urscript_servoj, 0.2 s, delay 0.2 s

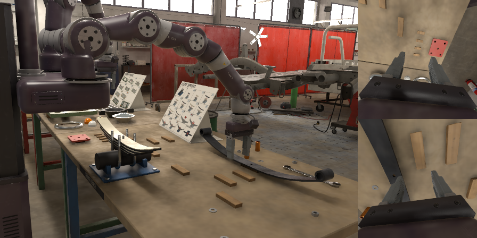R joints 4 76 13 46 0 44 -94, 593 -221 72, 1 0 -100, -100 0 -1, 64. L joints 43 10 39 96 0 35 47, 318 427 265, -1 -1 -100, -100 0 1, 58. Torso joints 856. Base. Camera -170 -1038 425, 51 83 -20, 85 -52 2
servoj([0.0620, 1.3276, 0.2345, 0.7961, 0.0044, 0.7676, -1.6389]) # right
rq_move(80) # right
servoj([0.7495, 0.1703, 0.6879, 1.6820, 0.0068, 0.6097, 0.8178]) # left
rq_move(99) # left
set_torso([0.856])
set_base([0.000, 0.000, 0.0000])

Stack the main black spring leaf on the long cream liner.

servoj([0.0611, 1.3527, 0.2184, 0.7712, 0.0037, 0.7867, -1.6374]) # right
servoj([0.7423, 0.1832, 0.6847, 1.6692, 0.0014, 0.6138, 0.8298]) # left
set_base([0.033, 0.002, 0.0001])
